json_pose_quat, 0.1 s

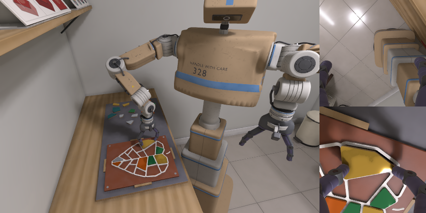R 281 -264 50, 1 0 -100, -84 55 -1, 67, tips 0 -45 146, 0 38 147. L 324 261 284, 0 0 -100, 0 -100 0, 126, tips 0 75 146, 0 -74 147. Base. Camera 868 157 753, -72 -42 -55, -49 87 -3
{"right": {"position": [0.281, -0.264, 0.050], "rotation": [0.004, -0.477, 0.879, -0.004], "gripper": 0.067, "thumb": [0.000, -0.045, 0.146], "index": [0.000, 0.038, 0.147]}, "left": {"position": [0.324, 0.261, 0.284], "rotation": [0.001, 1.000, 0.001, -0.001], "gripper": 0.126, "thumb": [0.000, 0.075, 0.146], "index": [0.000, -0.074, 0.147]}, "base": [0.000, 0.000, 0.000]}

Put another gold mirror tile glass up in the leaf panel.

{"right": {"position": [0.280, -0.264, 0.053], "rotation": [0.000, -0.477, 0.879, 0.001], "gripper": 0.052, "thumb": [0.000, -0.037, 0.146], "index": [0.000, 0.024, 0.144]}}
